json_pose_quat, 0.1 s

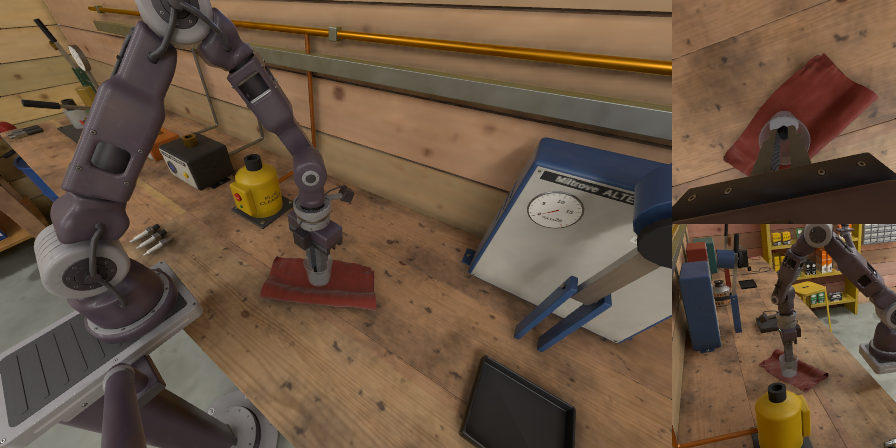R 418 -133 52, 0 0 -100, 0 -100 0, 15. Camera 172 -406 531, 55 48 -69, 66 -75 0
{"arm": {"position": [0.418, -0.133, 0.052], "rotation": [0.001, 1.000, -0.001, 0.002], "gripper": 0.015}}

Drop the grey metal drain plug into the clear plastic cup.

{"arm": {"position": [0.418, -0.133, 0.048], "rotation": [0.002, 1.000, -0.001, 0.003], "gripper": 0.030}}
